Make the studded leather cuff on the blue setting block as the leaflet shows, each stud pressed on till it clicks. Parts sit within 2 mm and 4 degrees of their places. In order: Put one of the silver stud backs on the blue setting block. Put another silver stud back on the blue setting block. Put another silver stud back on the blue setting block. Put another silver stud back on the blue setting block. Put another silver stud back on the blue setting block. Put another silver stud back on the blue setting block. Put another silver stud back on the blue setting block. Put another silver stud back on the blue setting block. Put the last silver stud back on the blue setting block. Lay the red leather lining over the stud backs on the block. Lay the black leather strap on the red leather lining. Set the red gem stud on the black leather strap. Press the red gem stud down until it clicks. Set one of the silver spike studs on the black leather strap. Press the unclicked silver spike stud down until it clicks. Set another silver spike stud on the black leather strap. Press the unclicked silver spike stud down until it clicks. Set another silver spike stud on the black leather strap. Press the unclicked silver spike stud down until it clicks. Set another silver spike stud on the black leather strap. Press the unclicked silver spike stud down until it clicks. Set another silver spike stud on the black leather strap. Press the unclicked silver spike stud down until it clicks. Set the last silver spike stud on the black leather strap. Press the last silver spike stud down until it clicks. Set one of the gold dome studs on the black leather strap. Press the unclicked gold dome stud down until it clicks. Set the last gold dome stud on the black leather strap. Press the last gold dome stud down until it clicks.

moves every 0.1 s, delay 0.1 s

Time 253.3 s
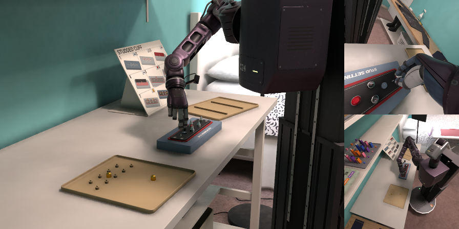C516 R506599571500600500513500401007t512529604i520547605m505548605r492535548l482535544e542512621

hold
hold
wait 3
R499500498
hold
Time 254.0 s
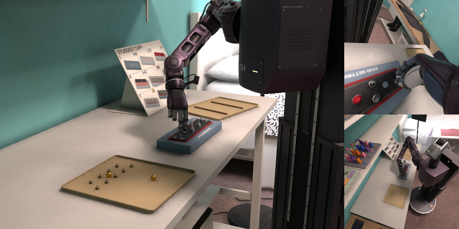C516 R506599571500600500513500401007t512529604i520547605m505548605r492535548l482535544e541512621

hold
hold
hold
R500499499
hold
hold
R500500499
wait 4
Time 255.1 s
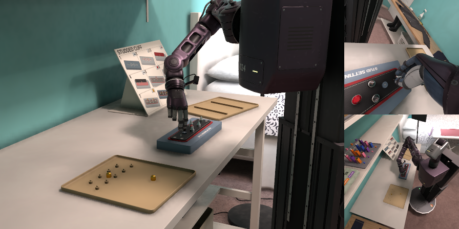C516 R506599571500600500513500401007t512529604i520547605m505548605r492535548l482535544e541512621

hold
R500504499
R499508499
R499508499
R499507499
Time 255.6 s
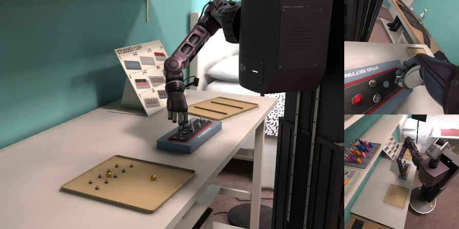C516 R506601571500600500513500401007t512529604i520547605m505548605r492535548l482535544e539513621

R500507499
R500506499
hold
R500501499
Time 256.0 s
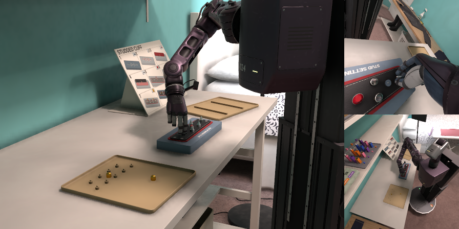C516 R506604571500600500513500401007t512529604i520547605m505548605r492535548l482535544e538513621

hold
hold
hold
Rt500503499i499498499m500498499
Rt501500500i500499500m500499500
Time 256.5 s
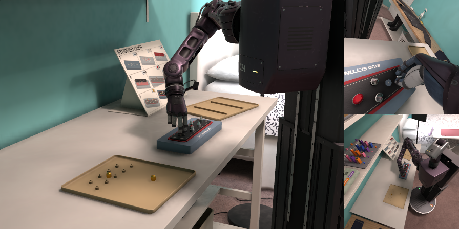C516 R506604571500600500513500401007t512528604i520547605m505548605r492535548l482535544e538513621

Rt500498500i500502500m500502500
Rt500496500i500504500m500505500
Rt500496500i500505500m500505500
Rt500498500i500505500m500505500r500500501l500500501
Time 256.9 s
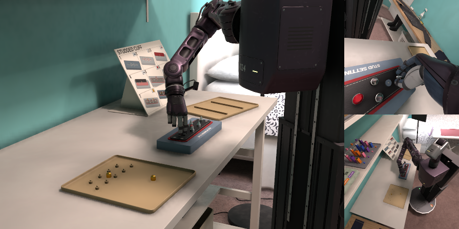C516 R506604571500600500513500401013t512525604i520550605m505551605r492535548l482535544e538513621

Ri500504500l501498502
Rr500498503l500499502
R500498499r500497503
R499495499r500498503l500500501
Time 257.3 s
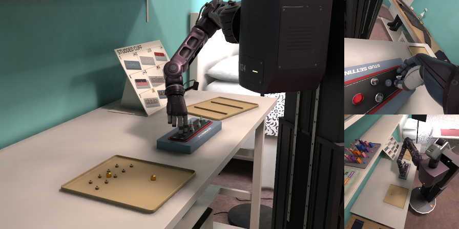C516 R506604571500600500513500401018t512524604i520555605m505555605r492534551l482533546e538513621

R499495499t500504500i500496500m500495500r500501504l501499504
R499497499500499501500
Ri500496500m500495500
Rt500503500i500495500m500495500l500500501
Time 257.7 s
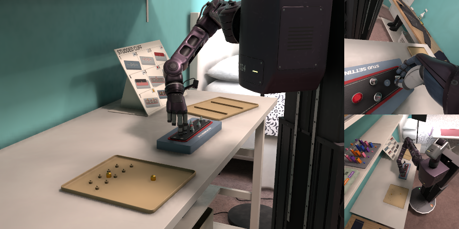C516 R505602571499600500514500401011t513528604i520551605m505550605r492534555l482533550e539513621

R500500499t500503500
Rt500503500m500498500
Rt500503499i499498499m500498499
Rt501507498i499496499m500496498r500500498l500500498
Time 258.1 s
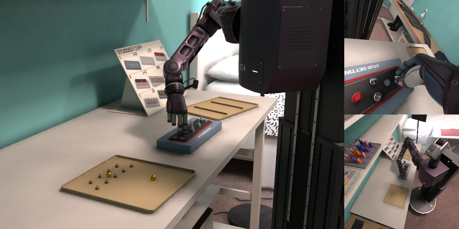C516 R505602571499600500514500401005t513530604i520547605m505547605r492534555l482533550e539513621

Rt501510496i499495498m500494497
Rr500500497l501500498
R500501499m499494497l501501498
R500504499t500508498r500500498
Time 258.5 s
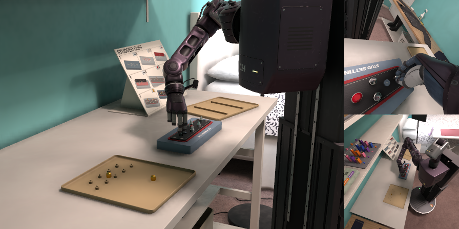C516 R505602571499600500514500401001t513533603i520546605m505547605r492534552l483533548e539513621

R500507500r500500498l500500498
R500508500r500500498l500500498
R500509500
Rt501509497r499500498l500500498
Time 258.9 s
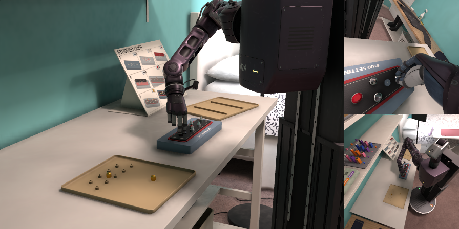C516 R506603571499600500514500401002t513531604i520545604m504546604r492534550l482533545e538513621

hold
hold
Rr500501498l500501499
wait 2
R500505499
R500503499
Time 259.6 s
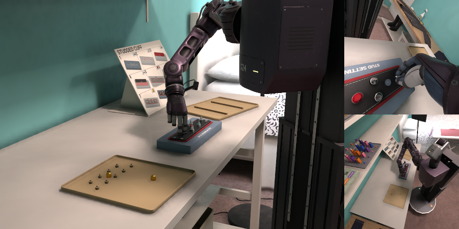C516 R505603571499600500514500401002t513531604i520545604m504547605r492535547l482534543e538513621

R500501499
R500500499t501508497m500495498r500501500
R500499499t500503499i500499500m500498499
Rt500499500i500501500m500500499r500499500
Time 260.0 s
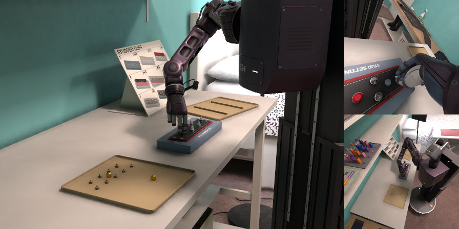C516 R506603571499600500514500401002t513532603i520546604m504547605r492535547l482534543e538513621

Rt500496501i500502500m500503500r500499500
Ri500503500m500503500
Rt500497500m500503500
Rt500499500i500502500m500503500
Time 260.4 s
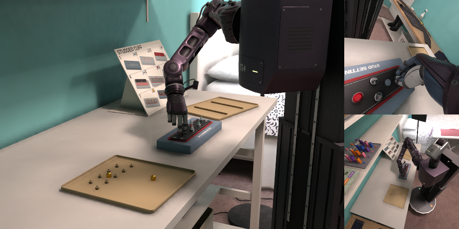C516 R506603571499600500514500401007t513529604i520547604m504549605r492534548l482534543e538513621

Rt500498500i500503500r500499502l500500502
Rm501502500r500499505l500499503
R500495499i500503500l501498503
R500490498t500499500i500502500l500499504
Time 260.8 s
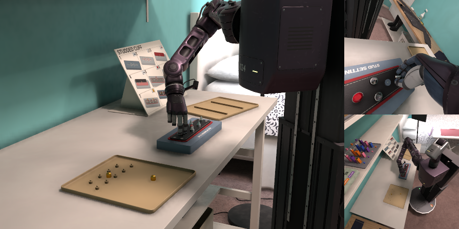C516 R505602571499600500514500401013t512527604i520551604m505552605r492533552l482533546e539513621

R498487491i500501501r500500502l500500503
R495487481t500498501i500501501m500501501r500500502
R491490466m500501500l500500502
R487494454i500501500m500501500r500500502
